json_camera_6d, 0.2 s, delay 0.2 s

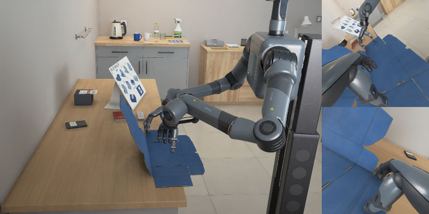R -24 124 1727, -2 100 0, -97 -2 -26, 72, tips 17 2 123, 28 90 125, 6 91 124, -17 92 120. L 38 161 1382, -4 94 34, 20 34 -92, 78, tips 17 1 124, 28 -93 125, 6 -94 125, -17 -94 121. Base. Camera 1519, 3 -94 -34
{"right": {"position": [-0.024, 0.124, 1.727], "rotation": [0.256, 0.005, -0.967, -0.966, -0.020, -0.256], "gripper": 0.072, "thumb": [0.017, 0.002, 0.123], "index": [0.028, 0.090, 0.125], "middle": [0.006, 0.091, 0.124], "ring": [-0.017, 0.092, 0.120]}, "left": {"position": [0.038, 0.161, 1.382], "rotation": [0.980, -0.030, 0.199, 0.197, 0.337, -0.921], "gripper": 0.078, "thumb": [0.017, 0.001, 0.124], "index": [0.028, -0.093, 0.125], "middle": [0.006, -0.094, 0.125], "ring": [-0.017, -0.094, 0.121]}, "base": [0.000, 0.000, 0.000]}

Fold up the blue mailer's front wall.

{"right": {"position": [-0.021, 0.139, 1.733], "rotation": [0.241, -0.015, -0.970, -0.970, 0.011, -0.241], "gripper": 0.071, "thumb": [0.017, 0.004, 0.124], "index": [0.027, 0.090, 0.125], "middle": [0.006, 0.090, 0.124], "ring": [-0.017, 0.092, 0.121]}, "left": {"position": [0.034, 0.195, 1.459], "rotation": [0.977, 0.011, 0.213, 0.197, 0.342, -0.919], "gripper": 0.078, "thumb": [0.017, 0.001, 0.123], "index": [0.028, -0.094, 0.125], "middle": [0.006, -0.094, 0.125], "ring": [-0.017, -0.094, 0.121]}, "base": [0.000, 0.000, 0.000]}
